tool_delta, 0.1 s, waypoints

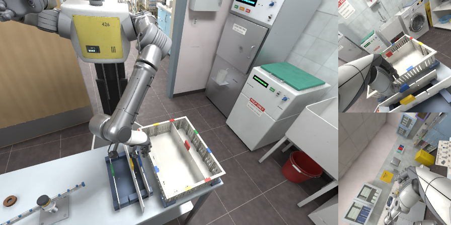R -312 92 448, 80 -14 -58, -57 10 -82, 104, tips 9 -10 133, 25 112 135, 7 113 135, -11 113 131. L -61 615 378, 0 100 0, -91 0 -41, 15, tips 16 -34 134, 25 -66 136, 6 -66 135, -11 -67 132. Camera 787, 7 68 73, 99 -10 0

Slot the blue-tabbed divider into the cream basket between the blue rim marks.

R500500500 L501501523501500500501t500500500i500499500m500500500r500500500
